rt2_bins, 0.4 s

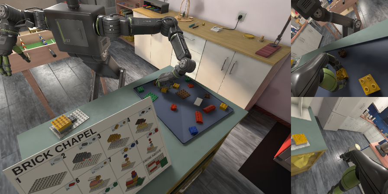R 378 -129 227, 0 0 -100, 100 0 0, 96, tips 15 -12 123, 21 106 124, 4 106 125, -13 107 122, -28 104 102. L 130 547 23, 1 0 -100, 21 98 0, 29, tips 15 -24 125, 23 -69 125, 6 -68 125, -10 -40 66, -22 -39 59. Base. Camera 859 588 626, -71 -16 -69, -22 98 1

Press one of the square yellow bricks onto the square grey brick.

0 128 128 128 128 128 128 0 128 128 128 128 128 128 128 128 128 128 128 128 128 128 128 128 128 134 128 128 128 226 130 110 121 127 137 125 128 136 124 128 128 125 129 127 125 128 128 128
